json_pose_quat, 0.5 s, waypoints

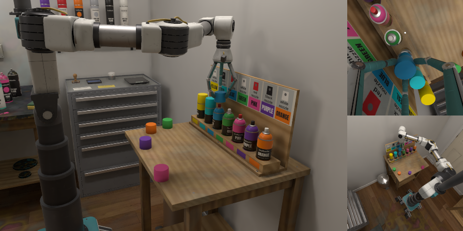R 706 -138 1050, 0 0 -100, -49 87 0, 44, tips 0 -28 199, 25 15 199, -25 14 199. Base. Camera 50 -1131 1364, 38 87 -33, 92 -40 1
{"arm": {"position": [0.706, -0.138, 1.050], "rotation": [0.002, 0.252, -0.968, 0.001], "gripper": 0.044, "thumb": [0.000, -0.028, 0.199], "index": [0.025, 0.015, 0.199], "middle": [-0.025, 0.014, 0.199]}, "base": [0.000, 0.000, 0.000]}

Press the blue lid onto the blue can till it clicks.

{"arm": {"position": [0.706, -0.138, 1.033], "rotation": [0.003, 0.252, -0.968, -0.001], "gripper": 0.030, "thumb": [0.000, -0.012, 0.195], "index": [0.004, 0.002, 0.193], "middle": [-0.004, 0.003, 0.193]}}
